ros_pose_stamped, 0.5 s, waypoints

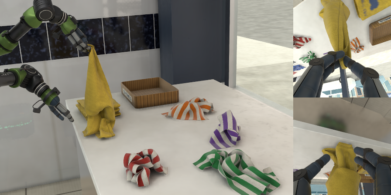R 436 23 107, 50 15 -85, -37 93 -5, 50, tips 0 -34 146, 12 33 147, -12 33 147. L 555 85 381, 54 -11 -84, 45 87 18, 0, tips 0 6 146, 12 -3 147, -12 -6 148. Base. Camera 346 -1485 644, 27 91 -30, 95 -30 -5
right_pose: {position: {x: 0.4360, y: 0.0231, z: 0.1070}, orientation: {x: -0.189, y: 0.944, z: 0.027, w: 0.269}}
right_gripper: {position: 0.0503}
right_thumb: {thumb_x: 0.0000, thumb_y: -0.0342, thumb_z: 0.1458}
right_index: {index_x: 0.0115, index_y: 0.0330, index_z: 0.1467}
right_middle: {middle_x: -0.0115, middle_y: 0.0334, middle_z: 0.1471}
left_pose: {position: {x: 0.5554, y: 0.0852, z: 0.3810}, orientation: {x: 0.251, y: 0.925, z: 0.020, w: 0.286}}
left_gripper: {position: 0.0000}
left_thumb: {thumb_x: 0.0000, thumb_y: 0.0065, thumb_z: 0.1460}
left_index: {index_x: 0.0115, index_y: -0.0031, index_z: 0.1471}
left_middle: {middle_x: -0.0115, middle_y: -0.0058, middle_z: 0.1475}
base: {forward: 0.0000, left: 0.0000, turn_left: 0.000}

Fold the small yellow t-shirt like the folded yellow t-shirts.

right_pose: {position: {x: 0.4358, y: 0.0232, z: 0.1069}, orientation: {x: -0.189, y: 0.944, z: 0.027, w: 0.269}}
right_gripper: {position: 0.0500}
right_thumb: {thumb_x: 0.0000, thumb_y: -0.0343, thumb_z: 0.1458}
right_index: {index_x: 0.0115, index_y: 0.0331, index_z: 0.1466}
right_middle: {middle_x: -0.0115, middle_y: 0.0335, middle_z: 0.1470}
left_pose: {position: {x: 0.5563, y: 0.0668, z: 0.3901}, orientation: {x: 0.076, y: 0.948, z: -0.018, w: 0.307}}
left_thumb: {thumb_x: 0.0000, thumb_y: -0.0200, thumb_z: 0.1302}
left_index: {index_x: 0.0115, index_y: 0.0167, index_z: 0.1362}
left_middle: {middle_x: -0.0115, middle_y: 0.0154, middle_z: 0.1364}
base: {forward: -0.0002, left: 0.0000, turn_left: 0.000}
